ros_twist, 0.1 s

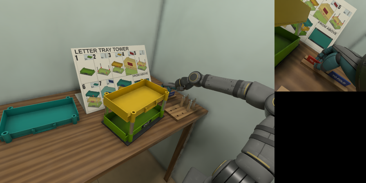R 471 -261 38, 21 24 -95, 96 -21 16, 7, tips 13 29 105, 20 48 105, 6 48 105. Camera 172 360 450, 52 -68 -51, -75 -66 12

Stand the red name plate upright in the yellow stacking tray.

twist: {linear: {x: 0.000, y: 0.000, z: 0.000}, angular: {x: 0.00, y: 0.00, z: 0.00}}
gripper: {position: 0.000}
thumb: {thumb_x: 0.004, thumb_y: 0.012, thumb_z: 0.000}
index: {index_x: 0.000, index_y: -0.018, index_z: 0.001}
middle: {middle_x: 0.000, middle_y: -0.014, middle_z: 0.000}
